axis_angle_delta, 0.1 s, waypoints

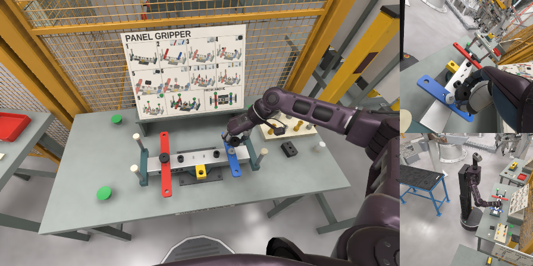R 448 -182 148, 0 -1 -100, 1 100 -1, 29, tips 13 18 104, 20 60 105, 5 60 105, -8 36 47, -18 35 43. Base. Head -8 55. Camera 123 -12 692, 57 -8 -82, -14 -99 0

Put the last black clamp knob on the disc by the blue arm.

position: -0.1 0.4 -2.1; rotation: 0.82 -0.39 -0.43 0.2; gripper: 1.4; thumb: 0.1 1.8 -0.5; index: -0.1 -1.0 -0.2; middle: 0.1 -0.9 -0.3; ring: 0.0 0.0 0.0; little: 0.1 -0.1 0.1
base: 0.0 0.0 0.0
head: 0.1 0.0
